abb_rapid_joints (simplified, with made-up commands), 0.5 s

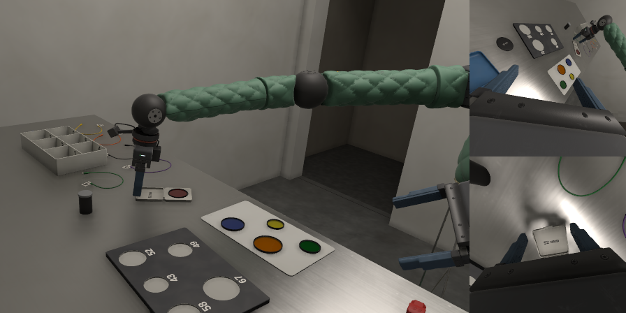R joints 86 6 -91 32 86 -78 -156, 1110 -77 35, 12 1 -99, 4 -100 0, 85. L joints -9 66 21 132 -104 54 31, 640 430 210, 74 -44 -50, -25 -88 40, 110. Torso joints 585. Camera 1005 981 539, -13 -92 -36, -99 11 9
T_ROB_R: MoveAbsJ [85.5,6.1,-91.0,31.6,86.1,-78.4,-156.1], v10, fine, tool0;
T_ROB_R: g_MoveTo 84.8;
T_ROB_L: MoveAbsJ [-8.8,66.3,21.0,132.3,-104.5,53.7,31.3], v10, fine, tool0;
T_ROB_L: g_MoveTo 110.0;
Set_torso [585.1];

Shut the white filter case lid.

T_ROB_R: MoveAbsJ [84.5,5.4,-90.7,30.0,85.6,-77.7,-156.4], v40, fine, tool0;
T_ROB_R: g_MoveTo 81.8;
